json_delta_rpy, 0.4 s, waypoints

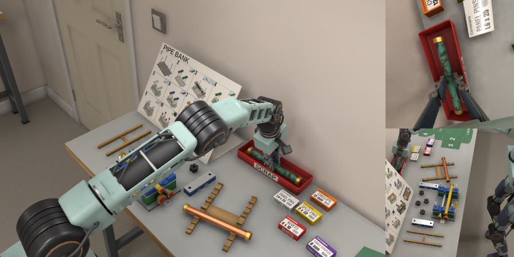R 781 -55 35, 30 -2 -95, -95 8 -30, 21. Base. Camera -139 -493 974, 59 51 -63, 66 -75 0

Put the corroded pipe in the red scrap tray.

{"arm": {"position": {"x": -0.2, "y": 0.2, "z": -1.0}, "rotation": {"roll": 0.0, "pitch": -0.2, "yaw": 0.0}, "grip": 0.23}, "base": {"forward": 0.0, "left": 0.2, "turn_left": 0.0}}
